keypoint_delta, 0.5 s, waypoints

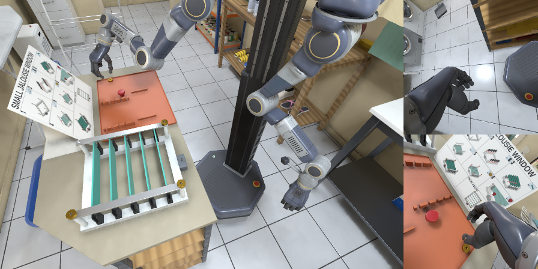R -478 592 897, 0 100 -1, -65 0 -76, 36, tips 15 21 124, 24 72 125, 6 72 125, -10 40 66, -22 39 60. L 391 840 365, 26 91 33, 56 -42 71, 38, tips 15 -20 124, 21 -73 125, 4 -74 125, -12 -74 122, -28 -76 110. Base. Camera 1547, 1 77 64, 100 -1 0

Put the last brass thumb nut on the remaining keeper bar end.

R481532558504499506497500500t500500500i499501500m500501500r500500500l500500500 L500500500503498503497502497t500500500i500500501m500500500r500500500l500500500 B500500500
